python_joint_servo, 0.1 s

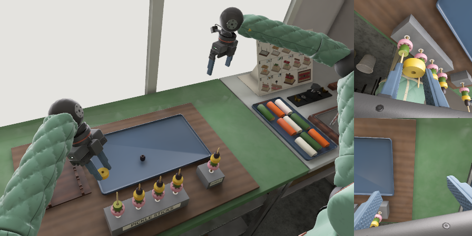R joints 131 50 -112 95 -64 98 -138, 761 -336 1198, 0 0 -100, 0 -100 0, 110. L joints 124 52 -115 101 137 -101 68, 671 290 1099, -46 -18 -87, 36 -93 0, 34. Torso joints 543. Base. Camera 208 533 1809, 48 -56 -67, -68 -72 12
right.servo_j([2.284, 0.880, -1.956, 1.660, -1.124, 1.711, -2.416])
right.gripper.move(0.110)
left.servo_j([2.165, 0.916, -2.001, 1.766, 2.396, -1.763, 1.186])
left.gripper.move(0.034)
torso.move(0.543)
base.move(0.000, 0.000, 0.000)

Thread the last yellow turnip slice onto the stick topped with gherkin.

right.servo_j([2.284, 0.878, -1.957, 1.658, -1.124, 1.712, -2.417])
left.servo_j([2.194, 0.965, -2.003, 1.808, 2.405, -1.770, 1.227])
left.gripper.move(0.030)
